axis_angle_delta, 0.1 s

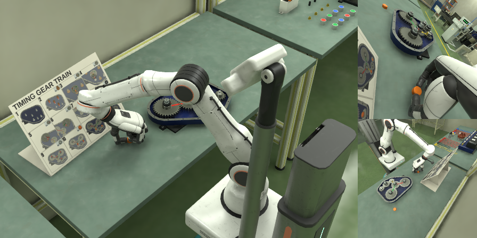R 556 90 0, -1 0 -100, -50 -87 0, 8, tips 24 43 154, 25 84 156, 9 61 101, -14 57 90, -30 56 81. Base. Camera -486 934 1322, 51 -54 -67, -73 -68 0

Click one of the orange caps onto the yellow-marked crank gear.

position: -0.1 -0.3 1.4; rotation: -0.05 0.01 -1.00 0.5; gripper: 0.0; thumb: 0.2 1.5 -0.5; index: 0.3 -1.4 -0.6; middle: 0.0 0.0 -0.5; ring: 0.0 0.1 -0.4; little: 0.1 0.1 -0.3
base: 0.0 0.0 0.0
